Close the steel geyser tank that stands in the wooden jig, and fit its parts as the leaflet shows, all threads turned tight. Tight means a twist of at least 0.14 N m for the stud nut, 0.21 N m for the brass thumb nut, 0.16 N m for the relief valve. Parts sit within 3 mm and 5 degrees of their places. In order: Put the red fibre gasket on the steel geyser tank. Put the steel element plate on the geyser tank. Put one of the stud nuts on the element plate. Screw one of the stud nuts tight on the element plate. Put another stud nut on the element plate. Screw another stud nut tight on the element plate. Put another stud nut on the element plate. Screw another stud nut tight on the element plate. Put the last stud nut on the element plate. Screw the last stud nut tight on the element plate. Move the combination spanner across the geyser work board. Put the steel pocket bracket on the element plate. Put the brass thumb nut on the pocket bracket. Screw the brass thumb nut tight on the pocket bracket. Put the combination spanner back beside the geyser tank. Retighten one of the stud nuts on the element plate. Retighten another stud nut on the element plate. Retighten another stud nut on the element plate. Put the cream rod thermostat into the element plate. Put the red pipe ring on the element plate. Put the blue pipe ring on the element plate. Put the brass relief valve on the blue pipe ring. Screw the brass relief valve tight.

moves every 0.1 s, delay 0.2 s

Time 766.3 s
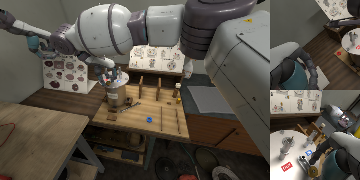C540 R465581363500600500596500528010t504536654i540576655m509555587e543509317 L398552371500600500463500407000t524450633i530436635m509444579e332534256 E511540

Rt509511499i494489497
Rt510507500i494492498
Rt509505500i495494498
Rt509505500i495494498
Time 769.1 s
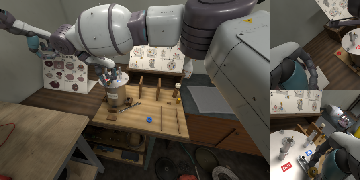C540 R465581363500600500596500529004t507540653i533573655m509555587e543509317 L398552371500600500463500407000t524450633i530436635m509444579e332534256 E511540

Rt516507498i494493497
Rt513509498
Rt509507499i499492498
Rt507500500i500500499
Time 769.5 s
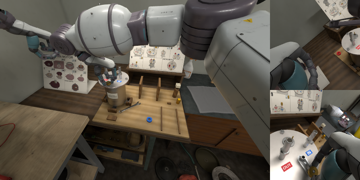C540 R465581363500600500596500529009t515536653i524576654m509555587e543509317 L398552371500600500463500407000t524450633i530436635m509444579e332534256 E511540

Rt506494500i500505500
Ri499506500
hold
hold
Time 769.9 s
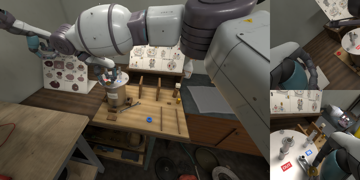C540 R465581363500600500596500529017t521531653i524581654m509555587e543509317 L398552371500600500463500407000t524450633i530436635m509444579e332534256 E511540

hold
hold
Rt500501500i500501500m500500502
Ri499502500m500499505
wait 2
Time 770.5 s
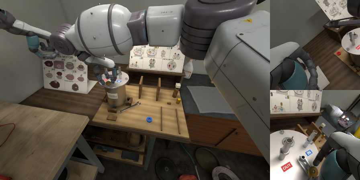C540 R465581363500600500596500528018t522531653i523583655m509555589e543509317 L398552371500600500463500407000t524450633i530436635m509444579e332534256 E511540

Rm500500501
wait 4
Lt501495497i499504498m500499498
Lt500500499i498500500m500499497
Lt500501499i499499500m500500501
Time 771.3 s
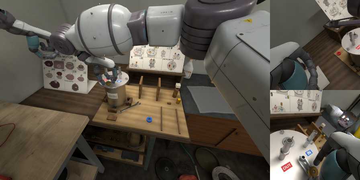C540 R465581363500600500596500528018t522531653i523585655m509554592e543509317 L398552371500600500463500407000t524450633i530436635m509444578e332534256 E511540

R500500500500498500500 Lm500502505
R500500500500494500500 Lm500502506
R500501501500491500500 Lm500501505
R500502501500490500500
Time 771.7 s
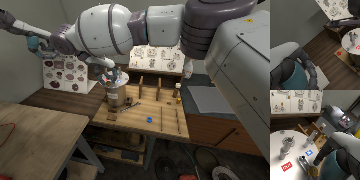C540 R465581363500600500595500532018t522531653i523585655m509554592e544509317 L398552371500600500463500407000t523452632i528435635m509445582e332534256 E511540

R500503501500492499500 Lt501499500
R500502500 Lm500500501
R500501500500499500500 Lt501498500
Li500501500
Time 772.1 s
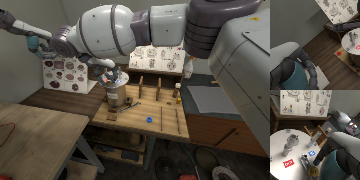C540 R465582364501600500591500542018t522531653i523585655m509554592e545508317 L398552371500600500463500407000t523452633i528435635m509446585e332534256 E511540

hold
Rt499501500i500498500
Rt500504500i501496500
hold
Rt500499500i501496500
Ri500496500
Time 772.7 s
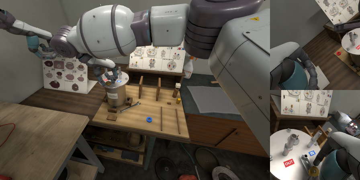C540 R465582364500600500591500542015t522532653i523582655m509554592e546508317 L398552371500600500463500407000t524451633i528435635m509446585e332534256 E511540

Ri500496500
R500500500i500496500
Ri500496500
Rt501507499i501494498 Li500502499
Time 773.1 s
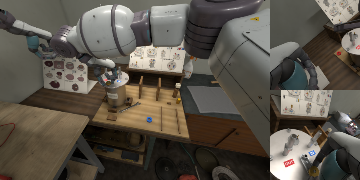C540 R465582364500600500591500542015t521531653i523577655m509554592e546508317 L398552371500600500463500407000t524451633i528435635m509446585e332534256 E511540

Rt501517496i502485495m500500497
Rt502526493i504476491m500499496
Rt502525493i504476491m500500496
Rt502525492i505474490m500500496
Rm500500496
Rm500500496
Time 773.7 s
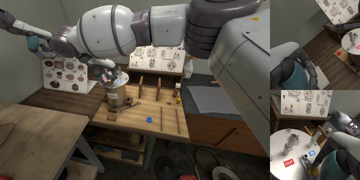C540 R465582364500600500591500542010t522534653i524576654m509554589e546509317 L398552371500600500463500407000t524452633i528435635m509446585e332534256 E511540

Rm500500496 Li500501499
hold
Rm500500496
hold
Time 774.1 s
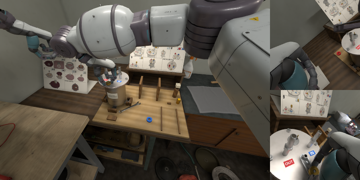C540 R465582364500600500591500542010t522535653i526576655m509554583e546508317 L398552371500600500463500407000t524452633i528435635m509446585e332534256 E511540

hold
R500500500500506501500m500502499
R500500500500514501500
R500500500500517500500
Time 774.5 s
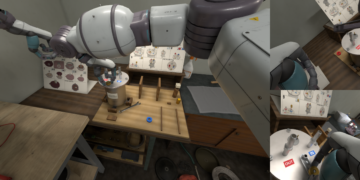C540 R465582364501600500591500542010t522535653i526576655m509554580e546508317 L398552371500600500463500407000t524451633i528435635m509446585e332534256 E511540

R499500500500516500500t504525492e488503500
R500500500500510500500
R500499500500504500500t507525493
hold
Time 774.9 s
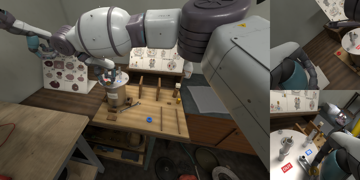C540 R465582364500600500598500519010t518535652i527575655m509556579e541511317 L398552371500600500463500407000t524451633i528435635m509446585e332534256 E511540

Rt509525492i501476490
R500500500500501500500
R500500499500505500500
R499499499500509500500e495500499
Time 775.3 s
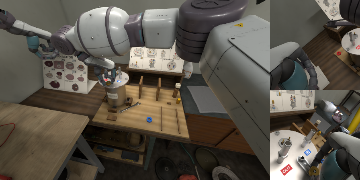C540 R465582364500600500598500518011t518535652i525575654m509556579e541511317 L398552371500600500463500407000t524451633i528435635m509446585e332534256 E511540

R499500499500507500500t510526492i504477491
hold
hold
hold
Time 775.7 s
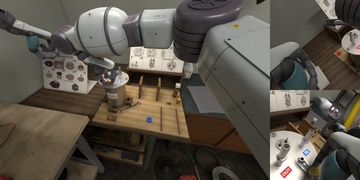C540 R465582364500600501600500509011t519535652i524575654m509556579e539511317 L398552371500600500463500407000t524451633i528435635m509446585e332534256 E511540

R500500500500504500500e496497499
R500499500500507500500e495495498
hold
Lt500499499
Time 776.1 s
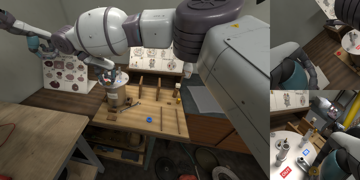C540 R465582364500600500600500507011t519534653i524575654m509556579e539511317 L397552371500600500463500407000t524451633i528435635m509446585e332534256 E511540

Rt511526492
hold
Rt508520495i502483494
Rt503507499i501494499
Rt499500500i500501500
Rt500499500
hold
Rt501499500i500500499
Rt501497500i500502500
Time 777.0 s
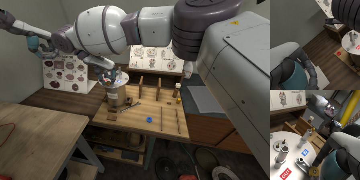C540 R465581364500600501600500503014t518532653i524577655m509556579e538510317 L398552371500600500463500407000t523452633i528435635m509446585e332534256 E511540

Rt502494500i499509500m500499503
Rt502494500i498511500m500498508
Rt502498500i499508500m500498509
Rm499500509
hold
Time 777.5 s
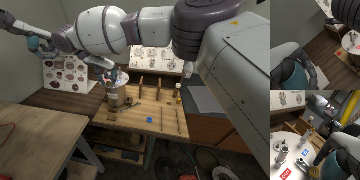C540 R465581364500600501600500503024t520526653i522587654m509554585e538510317 L398552371500600500463500407000t523452633i528435635m509446585e332534256 E511540

Rt500501500
Rm500500502
hold
hold
R500500500499496500500t500503500i500498500
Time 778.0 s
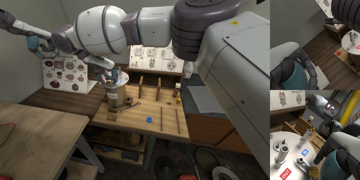C540 R465581364500600501600500503024t521528653i523589654m508554592e538510317 L398552371500600500463500407000t523452633i528435635m509446585e332534256 E511540

R500500500499492500500t500502500i499499500
R500500500500488500500t501510498i501491498m500500498
R500500500500485500500t500501500i500499500m500500501
R500500500500484500500t500503500i500497500m500500501e513501501
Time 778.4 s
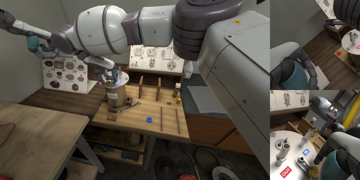C540 R465581364500600500599500511021t521530653i522588654m508554592e539509317 L398552371500600500463500407000t523452633i528435635m509446585e332534256 E511540

R501500500500484500500t501510498i501491498m500500497e516508503
R501501500500485500500t502520495i503480495
R501501501500488500500t499497501i499504501m500500501
R500500501500490500500t499494501i499508502
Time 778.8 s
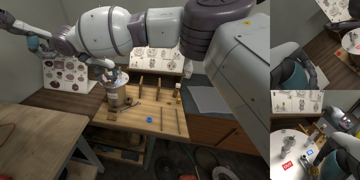C540 R465582364500600499593500536011t523535652i524578653m508554589e545510317 L398552371500600500463500407000t523452633i528435635m509446585e332534256 E511540

R501500500500492500500t498494501i498509502
Ri500503501
Rt499500500
Rt500501500i500498500
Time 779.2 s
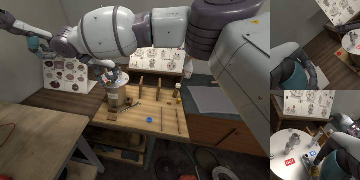C540 R465582364501600499589500546020t521530653i522587655m508554592e547510317 L398552371500600500463500407000t523452633i528435635m509446585e332534256 E511540

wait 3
Rt500504500i500495500
Rt500505500i501493500
Rt500505500i501493500
Rt500499500i501493500
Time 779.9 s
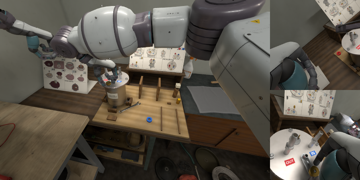C540 R465582364500600499589500546016t521532653i523583655m508554593e547509317 L398552371500600500463500407000t523452633i528435635m509446585e332534256 E511540

Ri501493500
Rt501507499i501493498
R499501500t502519496i503485495m500500497 Lt501498500
Rt503528492i504477491m500499496
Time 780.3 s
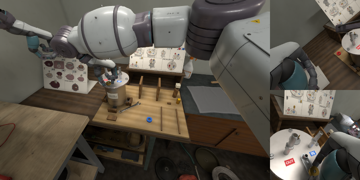C540 R465582364501600499589500546014t521532654i523578656m508554593e547509317 L398552371500600500463500407000t523452633i528435635m509446585e332534256 E511540

Rm500500496
Rt503526491i504475490m500500496
Rt503523493i503478492m500500496
Rt504525492i504475490m500500496
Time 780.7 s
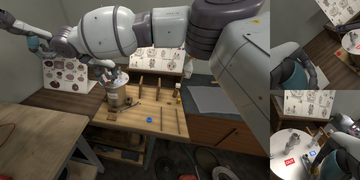C540 R465582364501600500589500546010t521535653i524577655m508554589e547510317 L398552371500600500463500407000t524451633i528435635m509446585e332534256 E511540

Rt504527491i504474490m500500496
Rt504524492i503477491m500500496
Rt504526492i503476491m500500496
Rt504520495i503482494
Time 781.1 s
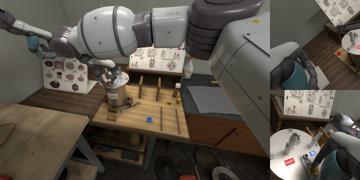C540 R465582364501600500589500546010t520535653i525576655m509554583e547509317 L398552371500600500463500407000t524451633i528435635m509446585e332534256 E511540

Rt504521494i503481493m500501498
Rt504523493i503478492m500502498
Rt504522494i503479493 Lt501499499
Rt505523493i504478492
